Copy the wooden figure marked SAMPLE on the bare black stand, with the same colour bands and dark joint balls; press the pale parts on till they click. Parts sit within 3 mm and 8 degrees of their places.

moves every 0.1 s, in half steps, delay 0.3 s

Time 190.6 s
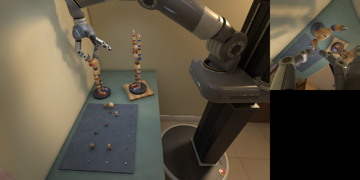C539 R432583440502600501576498565026t500474676i530625657m500524678r470624657e515501390

R507498489
hold
R500500500
hold
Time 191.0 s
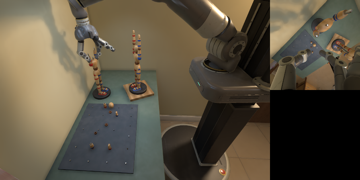C539 R436582434502600501576497565027t500474676i530625657m500524678r470624657e519497385

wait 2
Rt500496501m500503501
Rt500480506m500519505
Rt500456506m500542505
Rt500442500m500551501
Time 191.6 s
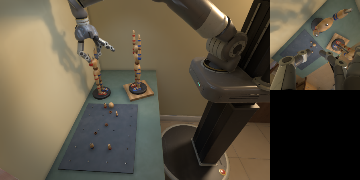C539 R436582434503600501576497565027t500474676i530625657m500525678r470624657e519497385

Rt500451495m500547495
Rm500529494
hold
Rt500494497
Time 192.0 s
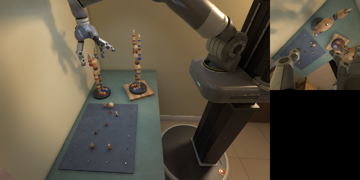C539 R436582434503600501576497565132t500421681i530625657m500577682r470624657e519497385

hold
R502504496500502500500t500498499
R501510490500504500500
R498522478500506500500t500508500m500492500
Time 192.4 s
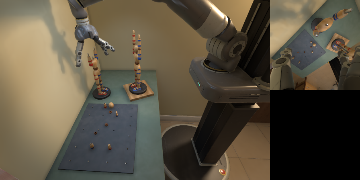C539 R436582434503600501576497565152t500409676i530625657m500590678r470624657e519497385

R497534464500508500500t500512500m500488500
R500550450500512502500t500511500m500489500
R501560438500516502500t500509499m500490499
R499566432500518500500t500508499m500490499
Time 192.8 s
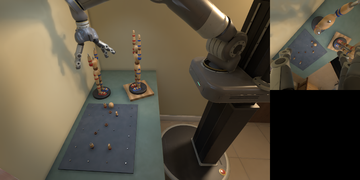C539 R436587430503600501579497562144t500415677i530625657m500582679r470624657e519498382

R499570430500518500500t500507499m500489499
R499572430500518502500t500506500m500488500
R501570428500518502500t500507500m500487500
R501570428500518502500t500508500m500487500
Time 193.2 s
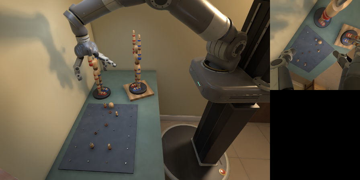C539 R436601415502600500586498551120t500425676i530625657m500569678r470624657e518503371

R499570428500518502500t500509500m500488500
R499570430500518500500t500509500m500488498
R499570430500518500500t500509500m500488493
R499570428500516502500t500509500m500488488
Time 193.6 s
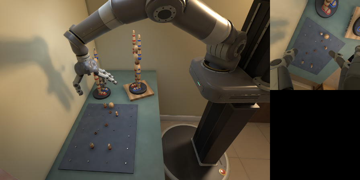C539 R436617399501600501593499538097t500433676i530625657m500554678r470624657e518510361

R501570428500516502500t500510500m500487485
R501570430498518502500t500510500m500489489
R499568434498518502500t500510498m500490494
R500566442500516502500t500511491m500492498
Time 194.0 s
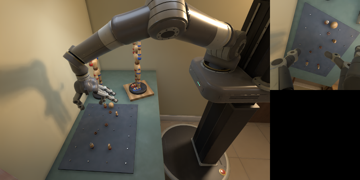C539 R436633383501600501597499525070t500443676i530625657m500537666r470624657e518520351

R500560448500512502500t500512487
R499550464500508502500t500512484
R500538478498506502500t500511489
R501526490t500509494
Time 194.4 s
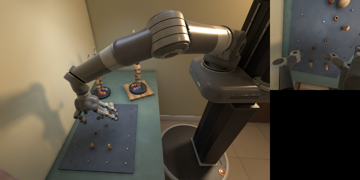C539 R436648370501600500599499513046t500457669i530625657m500526660r470624657e518531344

R500516496t500507498
R500508500t500505500
Rt500498501i500498502m500495498r500499501
Rt500502501i500501500m500500501r500501500
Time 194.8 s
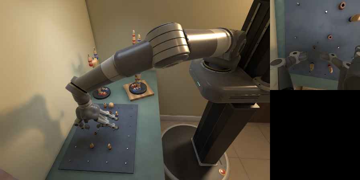C539 R436654366500600500599500510032t500469657i530625657m500525660r470624657e518535343

Rm500501501
Rm500502501
R500506500
R498516500
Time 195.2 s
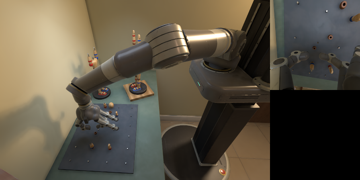C539 R436654367500600500599500510029t500471658i530625657m500524660r470626656e518535343

R498528500502500500500
R498536500
R500538498e496532496
R500534500
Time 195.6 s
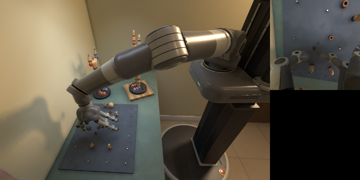C539 R436658367500600500599500510029t500472658i530624657m500525660r470624658e517537343

R502528500t500505500m500495500
R500518500
R500510500t500505500m500495500
Rt500504500m500495500
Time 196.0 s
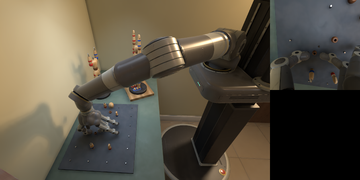C539 R436665366500600501599500510027t500473658i530624657m500524660r470623658e516543343

Rm500495500
Rt500503500m500495500
Rt500504500m500495500
Rt500504499m500495500
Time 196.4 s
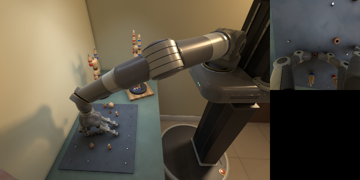C539 R436667366500600501599500510016t500478658i530624657m500517660r470623658e516544343

Rt500505499m500495500
Rt500500499m500498499r500501499
Rt500502498i500498502m500496497r500499501
Ri500495504m500495496r500496503
R500498500t500504498i500494505m500495497r500495504
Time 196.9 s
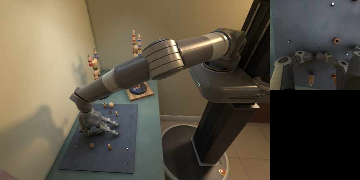C539 R436667366500600500599500510008t500481659i530624657m500513661r470623658e516544343

R500494500i500494505m500494498r500495504
R500484500i500492506m500494497r500492506
R500476500t500505498i500492506m500493496r500492506
R500472500i500492506m500492496r500492506
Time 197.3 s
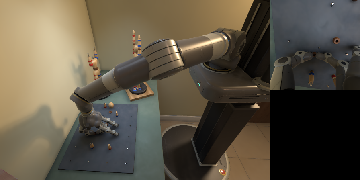C539 R436667366500600500599500510007t500481658i530620661m500512660r470619662e516544343

R500472500i500492505r500492505
R500478500
R502490502500500498500i500497502r500495503
R500498502i500496502r500494503
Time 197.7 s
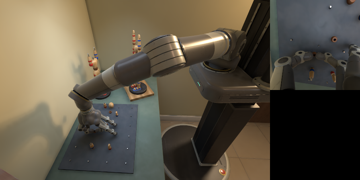C539 R436661366500600500599500510007t500482658i530611668m500512660r470610669e517540342

hold
hold
R501486512i500496502r500495502
R500470526
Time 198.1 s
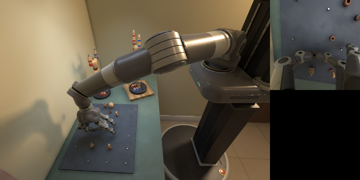C539 R436659366500600500599500510007t500482658i530604672m500512660r470602673e517539343

R497444546i500496502r500495502
R497422562
R495408575500500498500
R496402583
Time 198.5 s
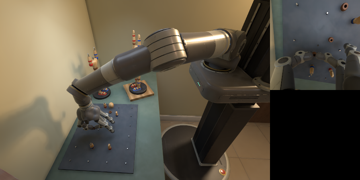C539 R436655370500600500599500510007t500482658i530599675m500512660r470597675e517534345

R494400585i500498501m500491495
R494398585500500498500
R496398585
R496400583500500496500
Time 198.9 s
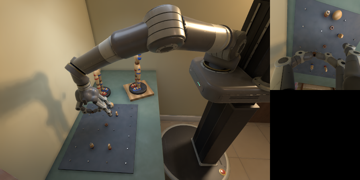C539 R435634387500600500599500510007t500482658i530598675m500512660r470595676e516521354

R494400585
R494400585
R496398585
R496398585
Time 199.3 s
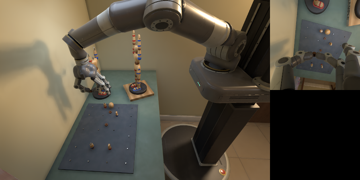C539 R433611406502600500599498510007t500482658i530596676m500512660r470595676e516510365

R496402583500500498500
R494408583
R494426585500500498500
R494448585
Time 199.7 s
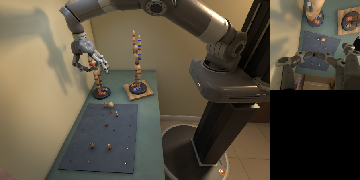C539 R432588425502600500599498510007t500482658i530596676m500512660r470595676e516504379

R492478585
R492500581
R493522569
R494536553
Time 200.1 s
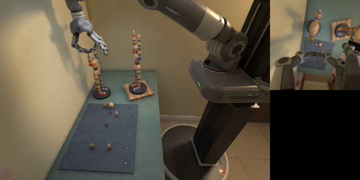C539 R431574443503600500599497510007t500482658i530596676m500512660r470595676e512505394

R496548530
R499552512
R500542502
R500526500
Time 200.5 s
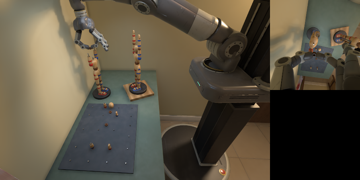C539 R429579457504600500599496510007t500482658i530596676m500512660r470595676e509511403

R500512500
hold
hold
hold
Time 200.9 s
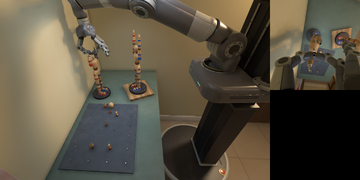C539 R429587458504600500599496510007t500482658i530596676m500512660r470595676e508513402

R500502502
R500508500
R500510500502500500500
R500512500
R500512500
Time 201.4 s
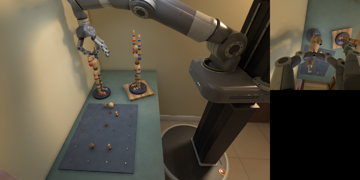C539 R429588458503600500599497510007t500482658i530596676m500512660r470595676e508513402

R500512500
R500510500e495508492
R500510500
R500510500
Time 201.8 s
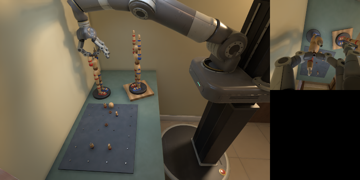C539 R429590458504600501599496510007t500482658i530596676m500512660r470595676e508514402

R500510500
R500510500
R500512500
R500510500
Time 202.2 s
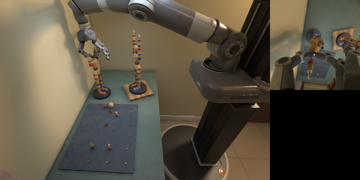C539 R429593458503600501599496510007t500482658i530596676m500512660r470595676e507515401

hold
hold
hold
Rt500502499m500496498
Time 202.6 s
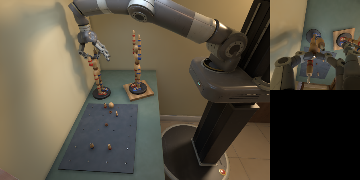C539 R429595458503600501599496510007t500482658i530596676m500512660r470595676e507516400

Rt500499500m500501500
Rt500498500m500502500
Rt500497500m500503500
Rt500496500m500504500
Rt500494500i500509495m500508500r500510495
